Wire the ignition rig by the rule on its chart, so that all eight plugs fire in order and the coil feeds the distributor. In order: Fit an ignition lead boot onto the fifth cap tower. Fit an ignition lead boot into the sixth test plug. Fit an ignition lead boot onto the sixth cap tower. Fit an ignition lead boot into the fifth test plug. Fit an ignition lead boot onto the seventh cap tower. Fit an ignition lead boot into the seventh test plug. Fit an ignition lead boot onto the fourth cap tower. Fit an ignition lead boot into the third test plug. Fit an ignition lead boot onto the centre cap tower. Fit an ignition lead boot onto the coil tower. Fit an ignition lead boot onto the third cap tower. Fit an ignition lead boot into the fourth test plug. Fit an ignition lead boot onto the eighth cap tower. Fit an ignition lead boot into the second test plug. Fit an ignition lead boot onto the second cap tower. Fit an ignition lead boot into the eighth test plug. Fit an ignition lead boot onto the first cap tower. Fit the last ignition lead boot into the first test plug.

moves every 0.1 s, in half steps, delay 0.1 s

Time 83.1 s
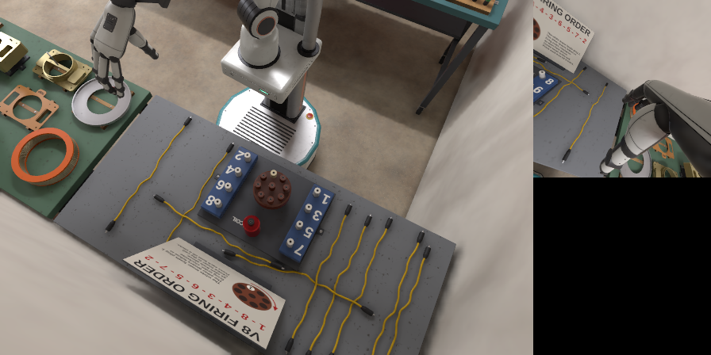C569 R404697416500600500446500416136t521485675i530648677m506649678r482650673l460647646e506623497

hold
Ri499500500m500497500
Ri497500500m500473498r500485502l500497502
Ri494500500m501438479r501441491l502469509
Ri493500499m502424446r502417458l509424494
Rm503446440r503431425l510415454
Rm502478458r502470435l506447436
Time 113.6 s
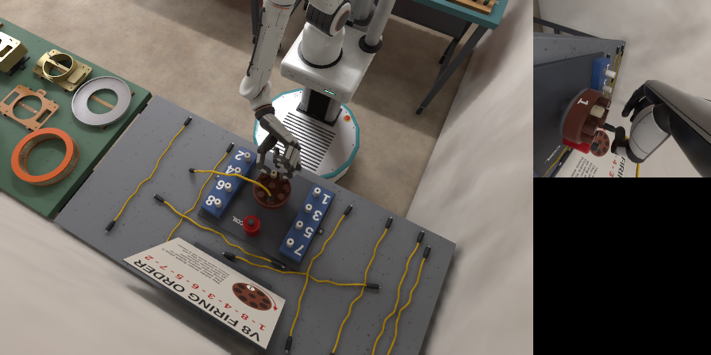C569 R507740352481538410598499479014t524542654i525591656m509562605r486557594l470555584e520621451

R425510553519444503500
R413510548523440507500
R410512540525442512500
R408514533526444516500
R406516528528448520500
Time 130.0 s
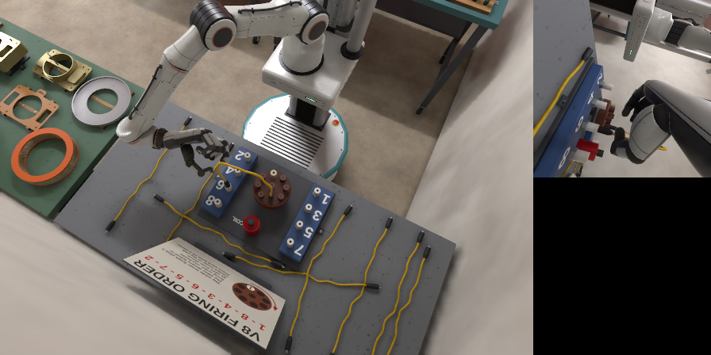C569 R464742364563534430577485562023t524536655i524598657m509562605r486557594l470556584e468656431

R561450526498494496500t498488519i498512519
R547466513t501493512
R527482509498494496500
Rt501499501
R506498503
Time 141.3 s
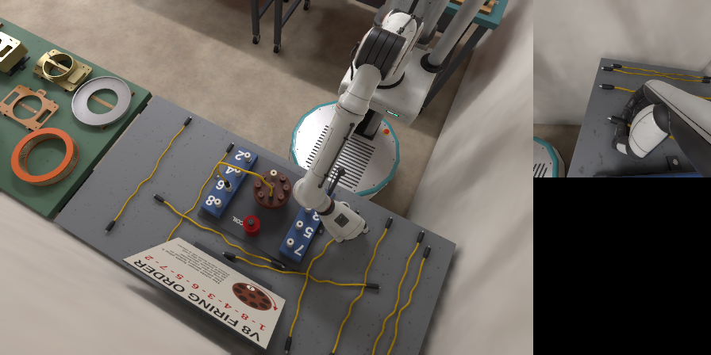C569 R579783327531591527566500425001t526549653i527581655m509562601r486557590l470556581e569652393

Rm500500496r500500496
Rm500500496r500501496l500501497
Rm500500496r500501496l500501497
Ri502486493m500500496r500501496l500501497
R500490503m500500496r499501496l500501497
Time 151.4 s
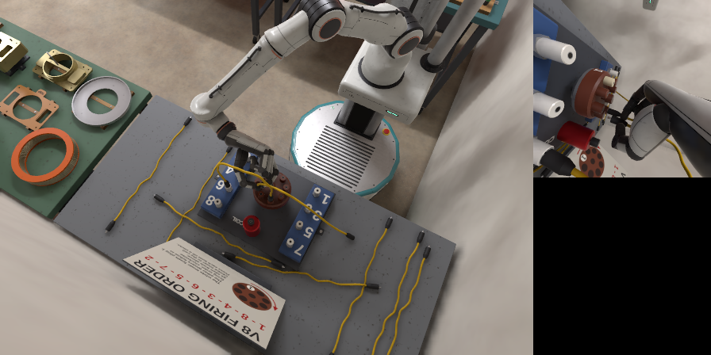C569 R496740338510540409599500510002t526549655i526581657m509564588r486562579l469559572e537654426

R511512494
R511506491
R511504491
R507504493
R503504500496500499500t501508496i501492496m500500501r500500501
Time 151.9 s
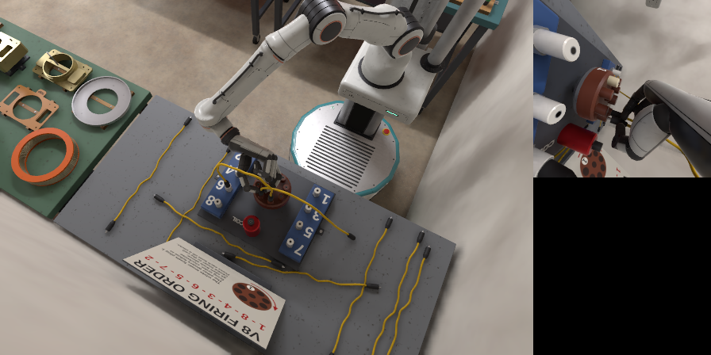C569 R499744336510540409599500510002t525550655i526581656m509564588r486562579l469559572e537655425

R500504506493500496500t502510496i502491496
R499504507493500496500t502511495i502489494
R497504506493500496500t503513495i503487494
R499504504494500497500t503514494i503486492r500500499
Rt503515493i503484491
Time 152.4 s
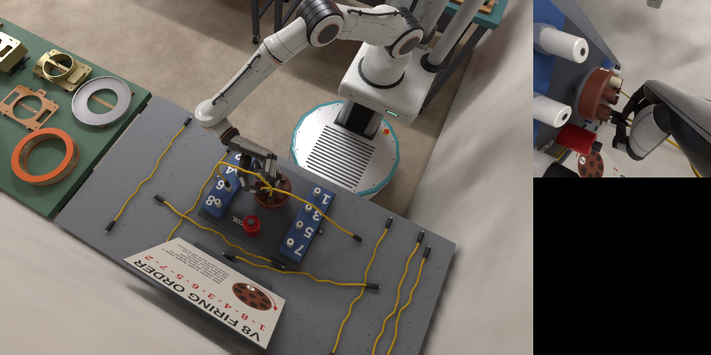C569 R499744336511535407599498510001t525550654i526581656m509564589r486561580l469559572e536658425

hold
Rt503515493
hold
hold
R501508501500500497500
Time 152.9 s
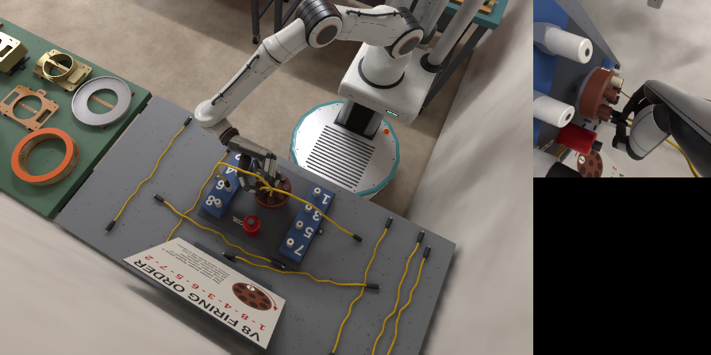C569 R498744336511534407599498511000t525551654i526580656m509564589r486561579l469559572e535658425

R500514503501500493500
R500518503500500492500
R499520501500500492500
R501522501
R503518500
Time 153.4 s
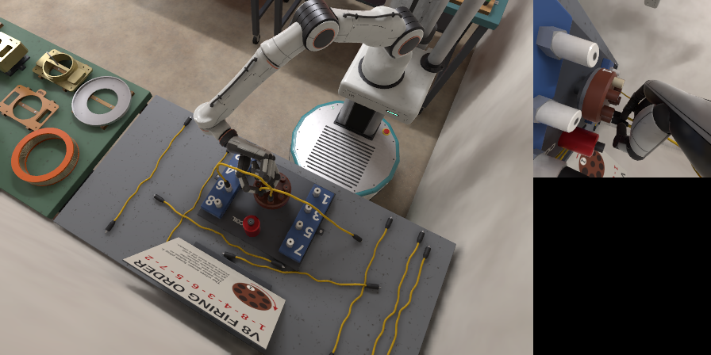C569 R498746336513534407599492511000t523551654i526581656m509564589r486561579l469559572e533662425

Rt503515493i503484492
hold
hold
hold
R504504498
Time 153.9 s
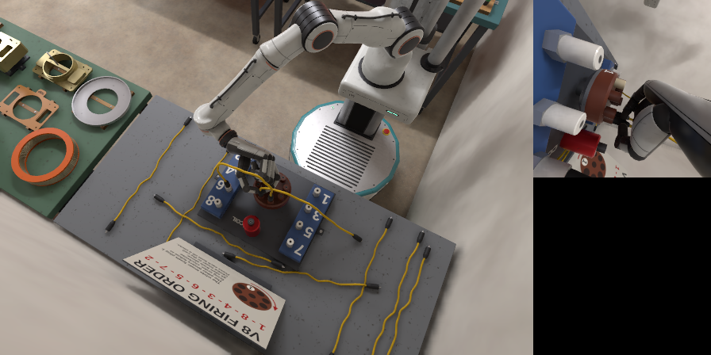C569 R498747337512534407599492510000t521552654i526581656m509564589r486561579l469559572e533663425

R504498498
R504494498
R504492498
R504492498
hold
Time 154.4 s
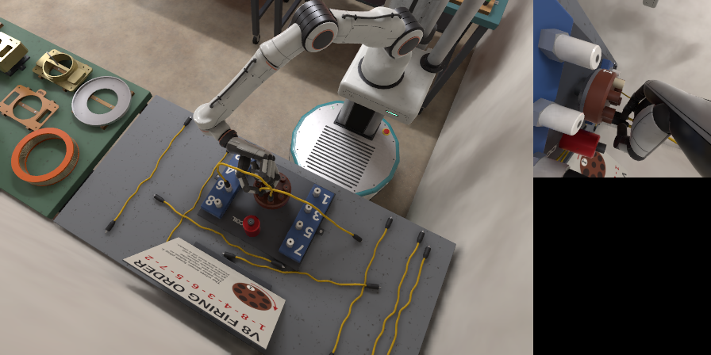C569 R498747337513535407599492511000t523551654i526580656m509564589r486561579l469559572e533662425

R503494500
hold
Rt502512495i502489494
Rt501504498i501496498
Rt500499500i500501500
R503496500t500499500
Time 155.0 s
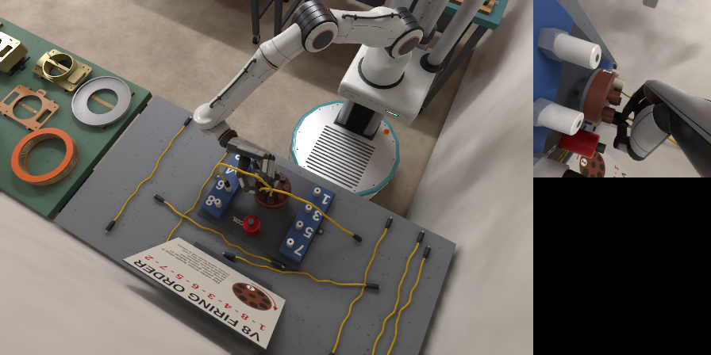C569 R498746337513534407599492511001t523550654i526580657m509564589r486561579l469559572e533662425

Rt500498500i499502500
Rt500498500i500502500
Rt500494501i499507500m500499502r500499502l500499502
Rt501493500i499510500m500499508
Rt501496500i499507500m500497511r500497508l501497507
Rt501500500i499502500m500498510r500498505l501498505
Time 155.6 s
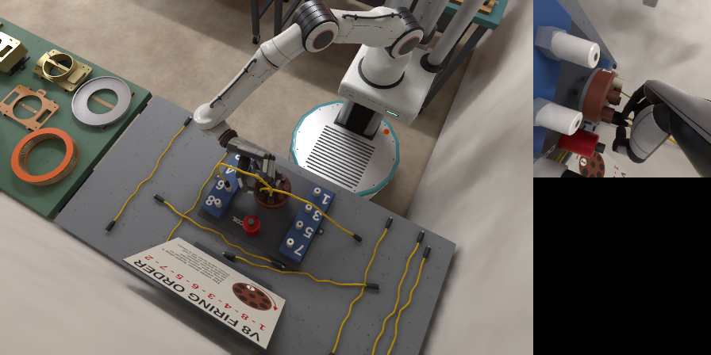C569 R498746336513534407599492511012t523543655i525590657m509563594r486560581l468558574e534662425

Ri500499500m500500508r500496506l501498508
Rm500500503r500497505
Rm500501503l501499505
Rr500500503
R502498504r500501502
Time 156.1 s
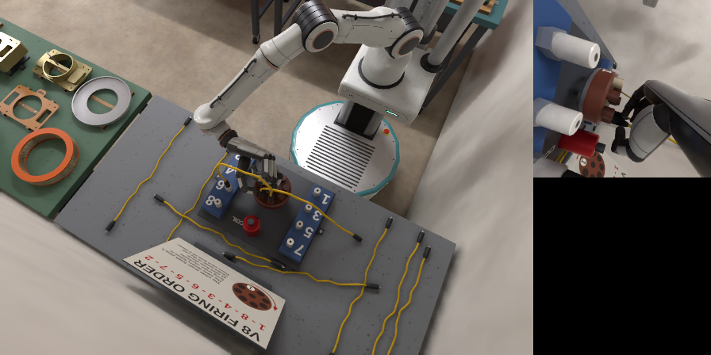C569 R498746336513534407599492511011t524544655i525590657m509561604r486555591l469555584e534662425

R501498517r500501502
R497494533r500501502
R496484558
R498474577501506499500t501498500i500501500
R514468567504522490500
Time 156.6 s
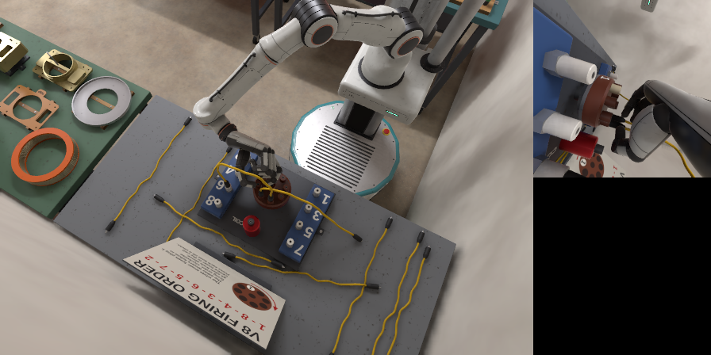C569 R497745344512534407599492510011t524544655i525590657m509562605r486557593l470555584e533659429

R533466547506536481500t500499500
R549468520509544478500
R563472490513546480500
R578476468516546479500
R590476449518546481500
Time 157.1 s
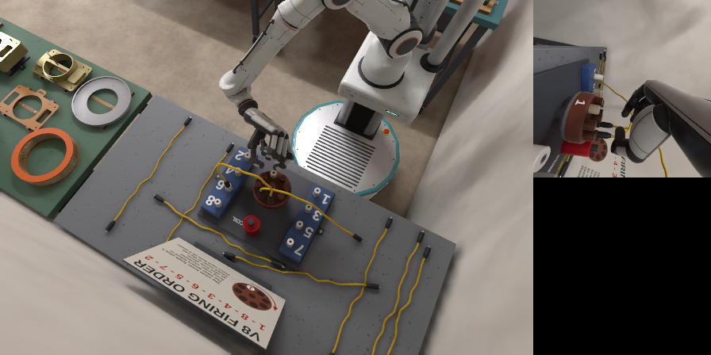C569 R507737352483543411592476470013t524542655i525591657m509562605r486557593l470555584e552632438

R602476433518546484500
R604478424516544485500
R591482426512542490500
R580484430508538491500
R576486431507538490500
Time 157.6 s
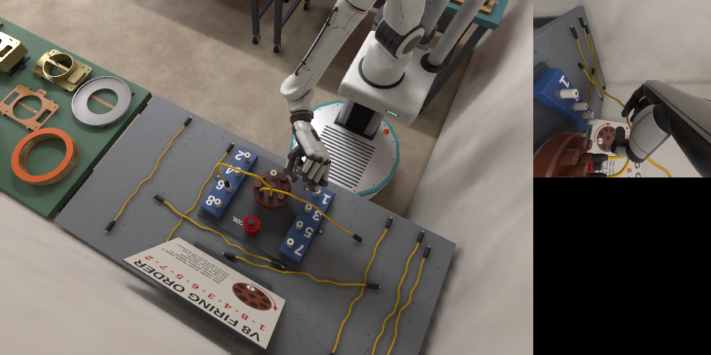C569 R530733335455560434567473430013t524542655i525591657m509562605r486557594l470555584e584616437

R572490433505536491500
R571496440504532490500
R570500447506530487500
R570504453505526486500
R572508457505524483500
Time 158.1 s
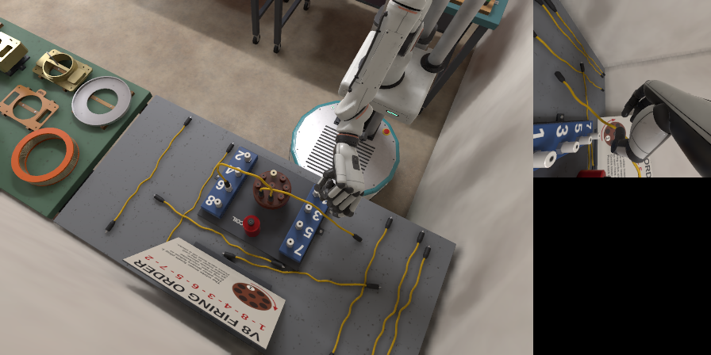C569 R548734321443570457537475411013t524542655i525591657m509562605r486557594l470555584e598613436

R570512461505522483500
R565512464506520484500
R558514469508522483500
R550516472506522481500
R541518475506522481500
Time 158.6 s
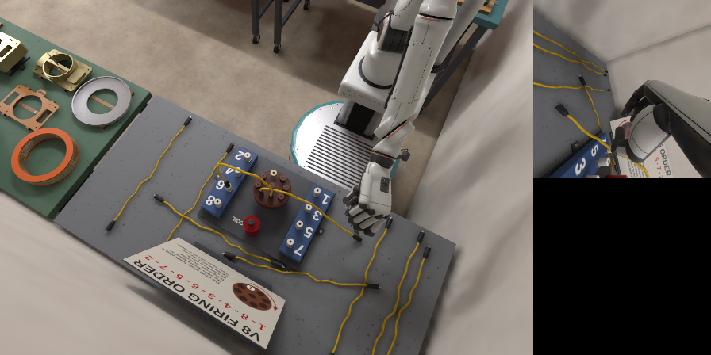C569 R564738313447581473514477404013t524542655i525591657m509562605r486557594l470555584e602615430

R533520479506524484500
R529526483509526484500
R525532488511526483500
R524540492512526481500
R525554496515526481500
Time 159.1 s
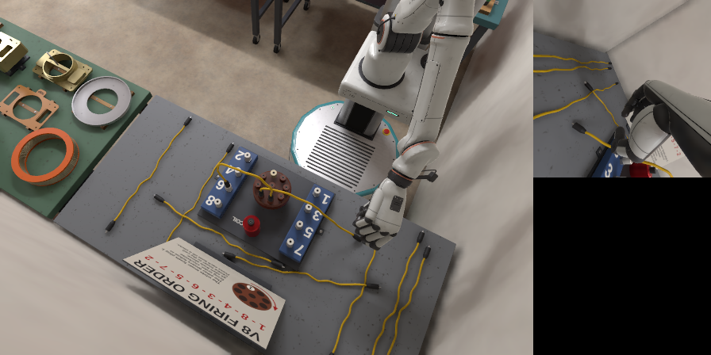C569 R574747309457590493487486402013t524542655i525591657m509562605r486557594l470555584e605618420

R524568500515522481500
R513582504509512487500
R499582507504506493500
R493560507
R496532504
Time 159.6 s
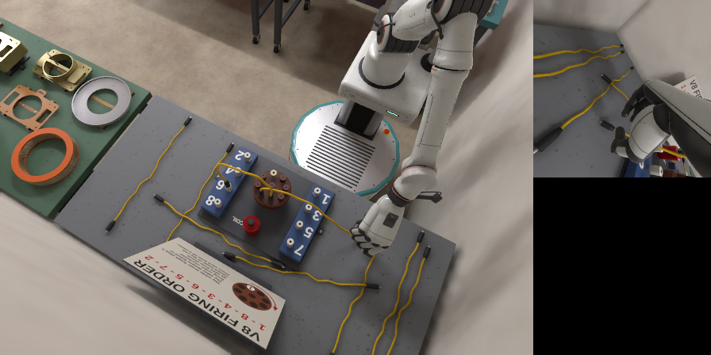C569 R579767310470595510470500405013t524542655i525591657m509562605r486557594l470555584e606627406

R499512504
hold
R499498501500500500500
hold
hold
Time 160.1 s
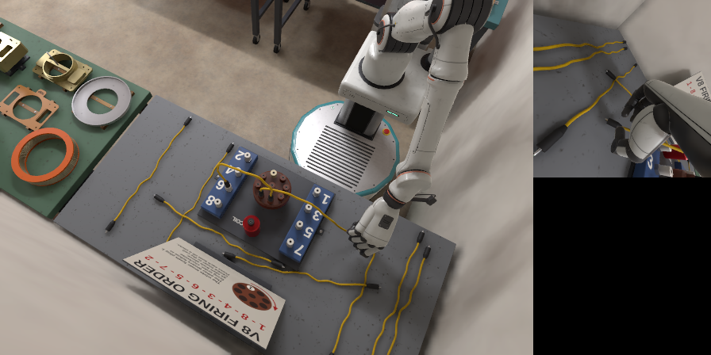C569 R579771310470595509470500405013t524542655i525591657m509562605r486557594l470555584e605629403

hold
R499496504
R497496506
R496496504
hold
hold
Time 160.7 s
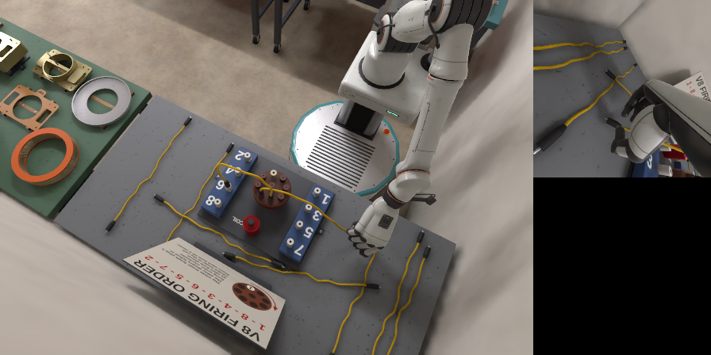C569 R578771310470595509470500405013t524542655i525591657m509562605r486557594l470555584e605629403

R499500504
R496504504500504500500
R494510503500510500500
R494514503500514500500
R493516505500516503500
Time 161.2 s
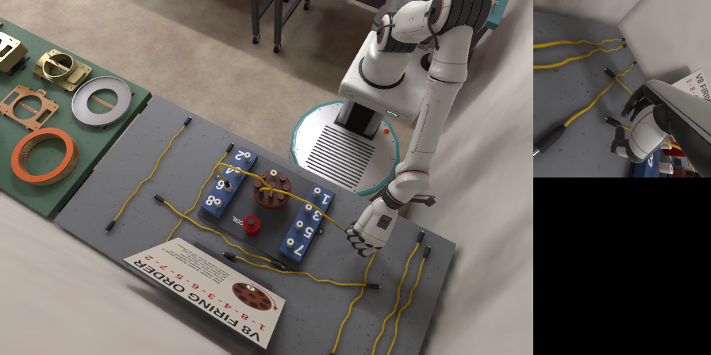C569 R577773311471595511465500406013t524542655i525591657m509562605r486557594l470555584e605630401

R494518503500512503500
R496518504500508500500
R496514504
R497508503
R499502501
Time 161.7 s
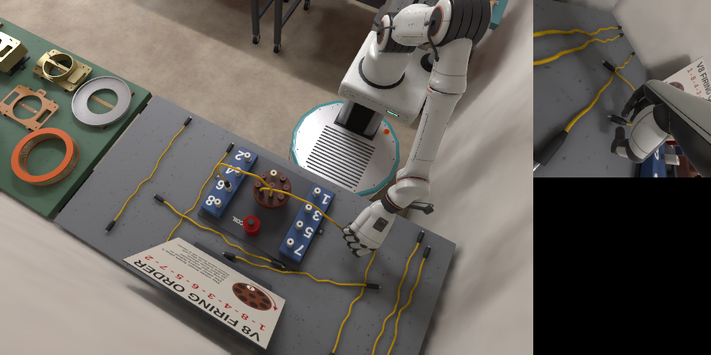C569 R576778311471595514457500410013t524542655i525591657m509562605r486557594l470555584e606633398

hold
hold
R499498504t500503500i500497500
Rt500506500i500495500
Ri500495500
Ri501495500
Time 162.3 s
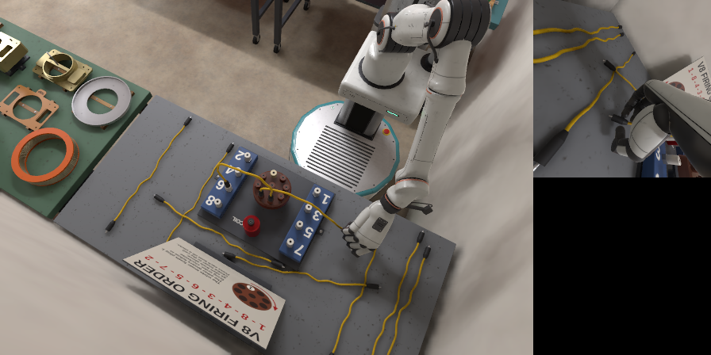C569 R576778311471595514457500410009t524545655i525589657m509562605r486557594l470555584e606634397

Rt500502500i501494500
Rt500502500i501494500
Rt500503500i500494500
Rt501504497i501495497m500500499r500501499l500501499
Rt502510494i502490493m500500495r500500496l501501497
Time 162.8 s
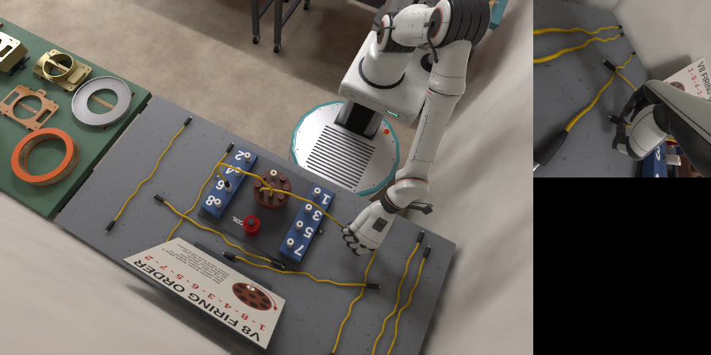C569 R576778311471595514457500410002t524549656i526582658m509562605r486557594l470555584e606634397

Rt502515491i503486490l501501496
Rt502515493i503487492m500500495r500500496l501501496
Rt502516493i503486493m500500496r500500496l501501496
Rt502515494m500500496r500500496
Rm500500496r499501496l500501497
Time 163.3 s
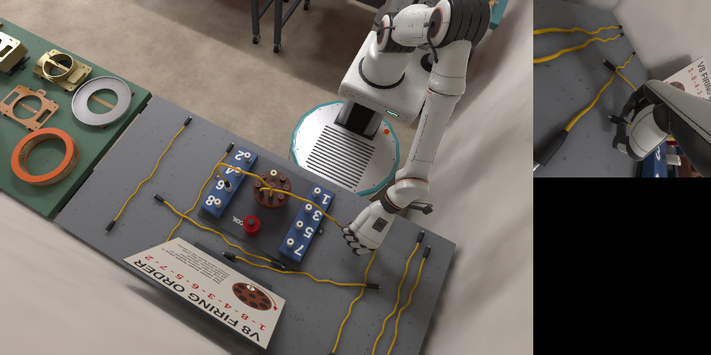C569 R576778311471595514457500410000t524550653i527580656m509562598r486557588l470557579e606634397

Rm500500496r499501496l500501497
R499496501m500500496r500501496l500501497
R497486503m500500496r500501496l500501497
R493472505
R486454506500500503500m500501497r499502498l500501498
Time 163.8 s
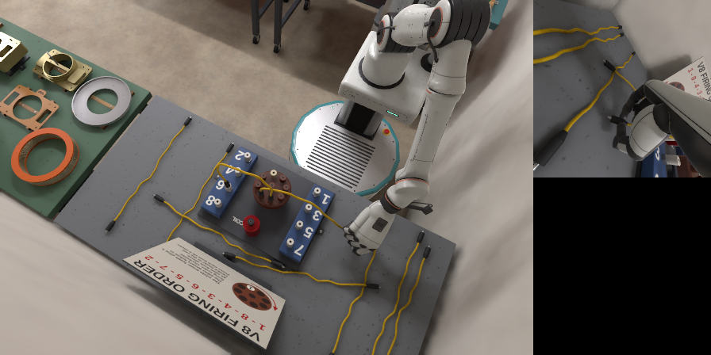C569 R576777311471595514457500410000t524550654i527581656m509562591r486558581l469559574e605632399

R478442507503500506500
R463428505506500514500
R449416502511498524500m500501500r500502499
R438412503514498529500
R427416506517500532500
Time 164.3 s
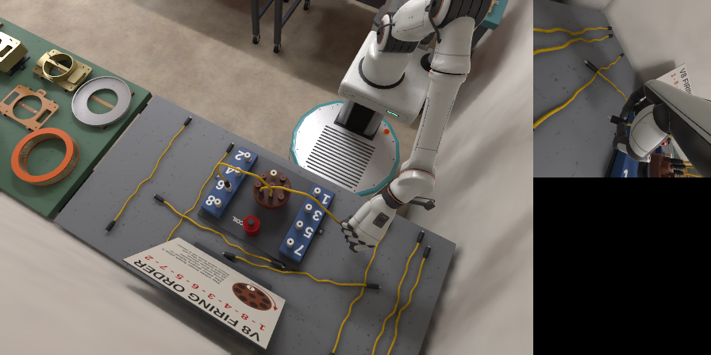C569 R566758312459589518459499409000t524550654i527581656m509564589r486560579l469559572e605626407

R411432511516500533500
R402450516516498533500
R403474520514498529500
R409492523511500524500
R430514523506500514500
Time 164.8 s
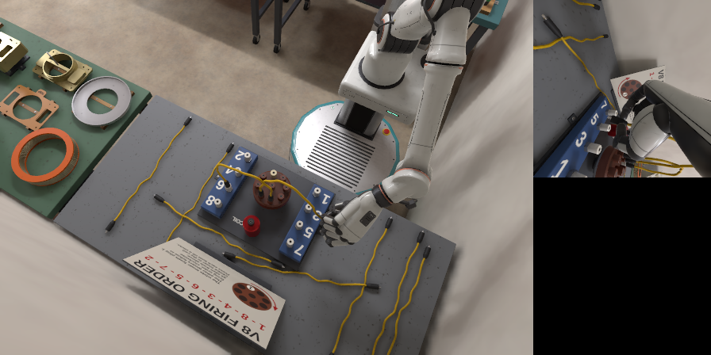C569 R540744316436572528460500408001t524550654i527581656m509564589r486561579l469559572e600627407

R451526521
R467524519
R477516514
R488506508
hold
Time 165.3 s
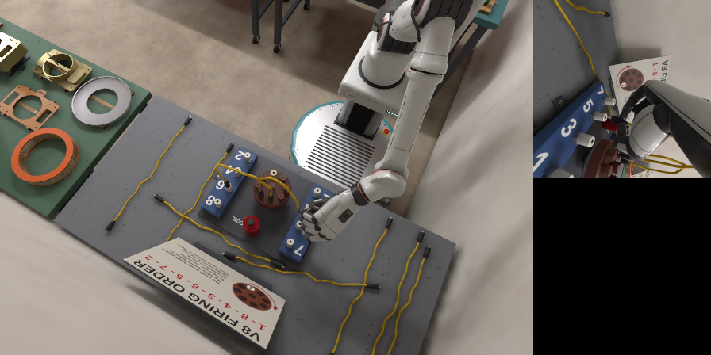C569 R529749320434569530460501408001t524550654i527581656m509564589r486561579l469559572e596628405

Rt503515493
hold
hold
R492504500
R482508499
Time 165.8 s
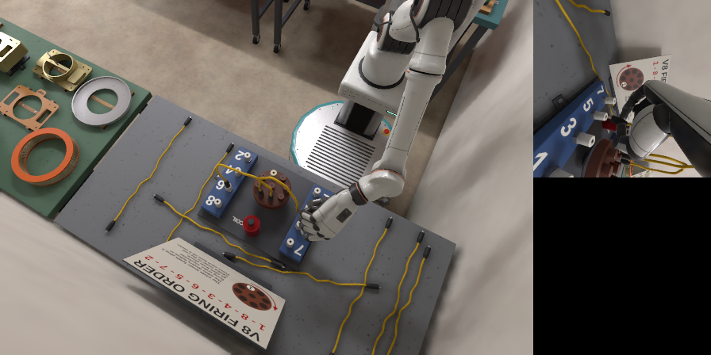C569 R529749319433569529460500408001t524550654i527581656m509564589r486561579l469559572e596629404

R477514501
R479516500
R482512499
R486506501
R487504502
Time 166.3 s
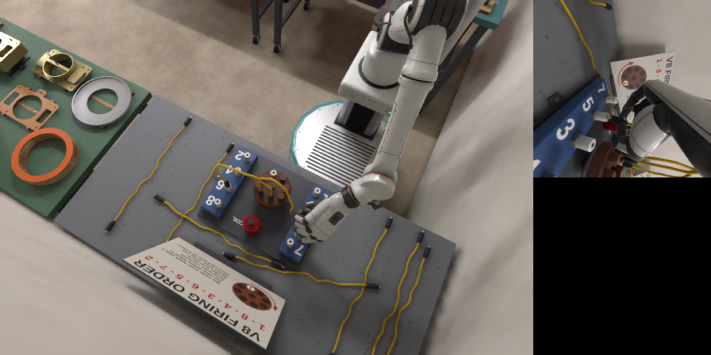C569 R524753319434569530460501409001t524550654i527581656m509564589r486561579l469559572e594631402

R490504502500500503500
R500504500503500511500
R508502500505500521500
R513502501505500527500
R514502499507502528500t505515493i501486493
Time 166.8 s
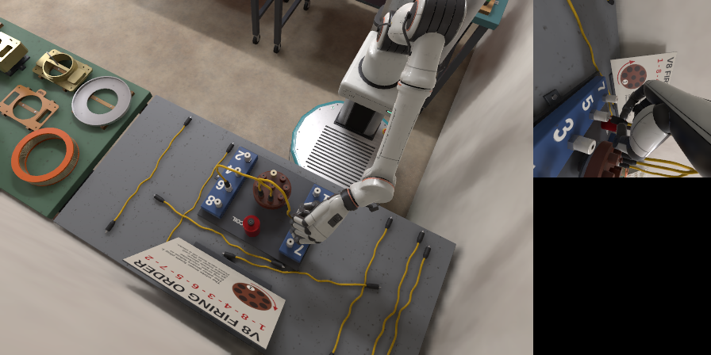C569 R523753318427561531460498409001t524550654i527581656m509564589r486561579l469559572e595635397

R513504501510502528500
R513504501510502528500
R513504501508502529500
R513504501508500527500
R508504500506500517500
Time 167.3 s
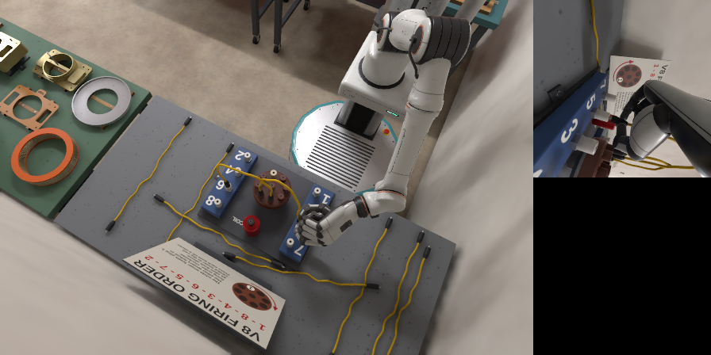C569 R525752318415538535460494409001t524550654i526581656m509564589r486561579l469559572e600643389

hold
R499502504
hold
R499502504499500501500
R499508504496500502500
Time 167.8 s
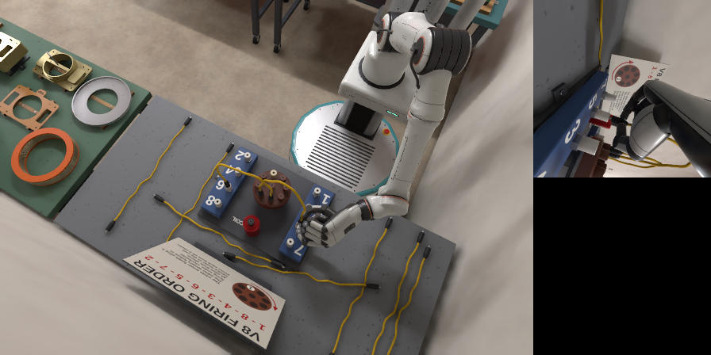C569 R526752318413533536460494409001t524550654i526581656m509564589r486561579l469559572e600645387

R499514507496500502500
R498518509494500503500
R498522509494500503500
R499524507
R497520506500502500500
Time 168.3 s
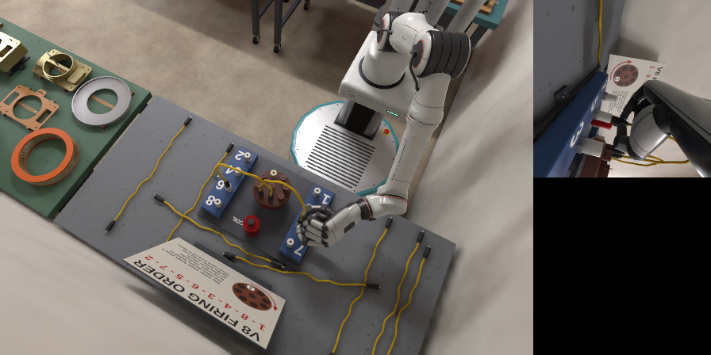C569 R526754318412533534461489409000t523551653i526581656m509564589r486561579l469559572e600646386

Rt504514494i503485492
hold
hold
R499508507
R499502504
R500498503
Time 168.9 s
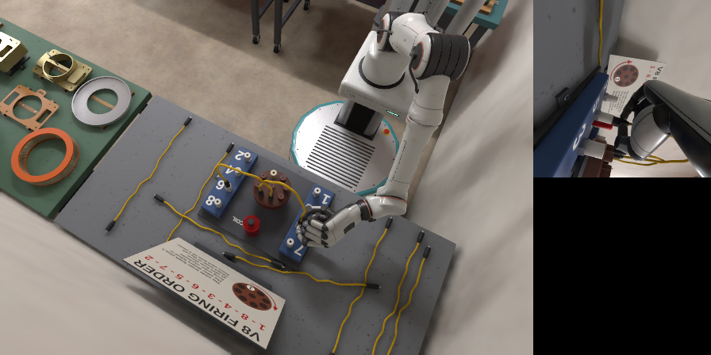C569 R526754318412533534460488409000t521551653i526581656m509564589r486561579l469559572e600647386

R500494503
R499494501
hold
hold
Rt501508497i501492497
R500496503t499500500i500499500
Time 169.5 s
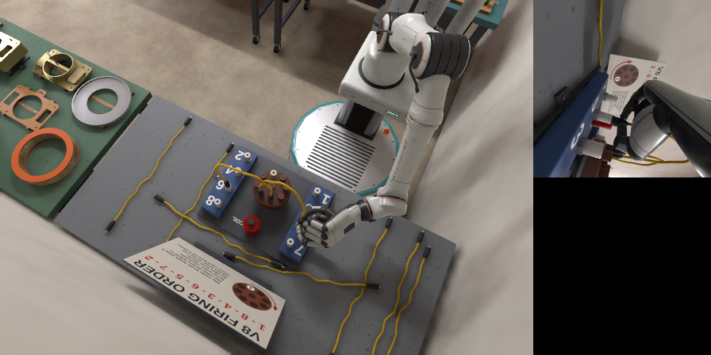C569 R526754317412533535460489409001t523550654i526581656m509564589r486561579l469559572e600647386

Rt500499500i500501500
Rt500499499i500501499
Rt500498499i500502499
Rt500498499i500502499
Rt501494501i499507500m500499506r500498505l501498504
